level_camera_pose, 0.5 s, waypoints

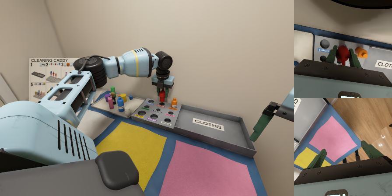R 284 203 131, 0 100 0, 57 0 -82, 110. L 93 314 583, 9 98 20, 90 1 -44, 36. Base. Head 55 30. Camera 407, 0 50 87, 100 0 0
R571551283500600500557500418110 L523578396509598520590501456036 B500500500 E500500

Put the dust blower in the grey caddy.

L524583396509597520590501456034
